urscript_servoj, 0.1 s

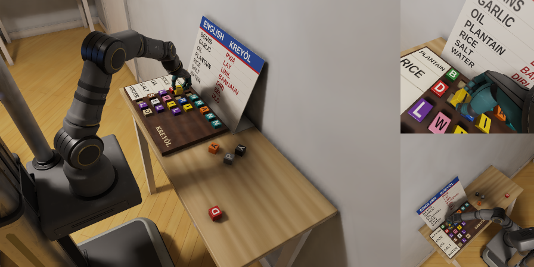R joints -18 27 18 96 -24 35 54, 483 276 75, -21 19 -96, 98 -1 -22, 26, tips 12 20 104, 17 58 105, 3 59 105. Torso joints 468. Base. Camera 102 -632 755, 34 64 -69, 88 -47 0
servoj([-0.3130, 0.4632, 0.3116, 1.6775, -0.4211, 0.6067, 0.9485])
rq_move(174)
set_thumb([0.012, 0.020, 0.104])
set_index([0.017, 0.058, 0.105])
set_middle([0.003, 0.059, 0.105])
set_torso([0.468])
set_base([0.000, 0.000, 0.0000])

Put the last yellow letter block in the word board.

servoj([-0.3253, 0.5035, 0.3018, 1.6721, -0.4375, 0.5605, 0.9538])
rq_move(220)
set_thumb([0.013, 0.031, 0.102])
set_index([0.017, 0.050, 0.103])
set_middle([0.004, 0.056, 0.104])
set_base([0.000, 0.000, -0.0005])
